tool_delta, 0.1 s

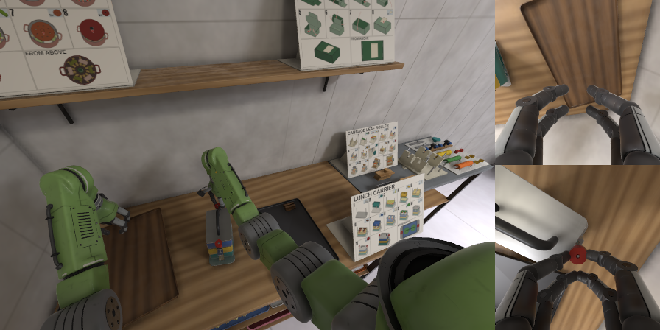R -118 665 521, 0 100 0, -65 0 76, 19, tips 17 -16 146, 18 19 146, -18 4 145, -18 -5 145. L -455 572 348, -8 99 15, -98 -6 -17, 27, tips 18 21 147, 18 -21 147, -18 -22 147, -18 22 147. Base. Camera 1682, 0 65 76, 100 0 0

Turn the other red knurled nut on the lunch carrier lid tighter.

R499501500500500501485t501529484i498458474m500463471r500537472 L500500500500500500501t500501500i500500500m500500500r500500500 B500500500
